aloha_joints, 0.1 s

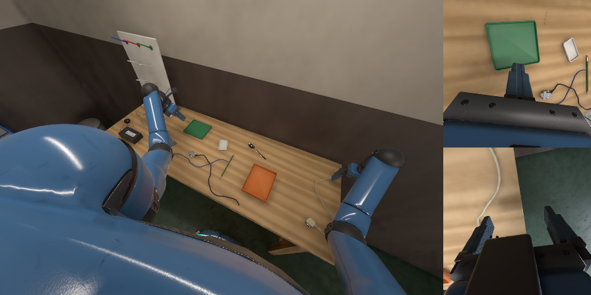R joints 13 36 78 -1 -110 -14, 628 -348 61, 7 -3 -100, 1 -100 3, 94. L joints 44 44 72 32 -111 132, 577 545 132, 36 -34 -87, -33 -92 22, 0. Torso joints 594. Base. Camera 97 35 713, 54 28 -79, 47 -88 0
[0.771, 0.766, 1.252, 0.557, -1.933, 2.308, 0.00, 0.232, 0.627, 1.368, -0.012, -1.922, -0.249, 1.00, 0.594, 0.000, 0.000, 0.000]

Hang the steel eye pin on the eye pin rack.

[0.655, 0.771, 1.192, 0.430, -1.896, 2.342, 0.02, 0.232, 0.627, 1.368, -0.012, -1.922, -0.249, 1.00, 0.594, 0.000, 0.000, 0.000]
